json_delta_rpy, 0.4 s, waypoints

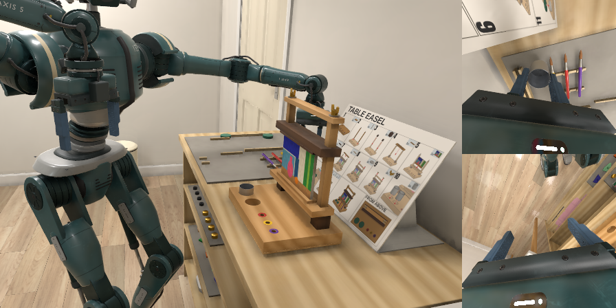R 303 -264 266, 0 0 -100, 0 100 0, 110. L 543 456 108, 1 0 -100, -95 -31 -1, 40. Base. Camera 887 -739 483, -46 83 -33, 87 49 4

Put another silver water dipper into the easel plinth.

{"right": {"position": {"x": -0.1, "y": -0.1, "z": 0.1}}, "left": {"position": {"x": -94.0, "y": -94.5, "z": 56.5}, "rotation": {"roll": -0.2, "pitch": 0.5, "yaw": 16.4}, "grip": 0.28}, "base": {"forward": 0.1, "left": -0.3, "turn_left": 0.0}}
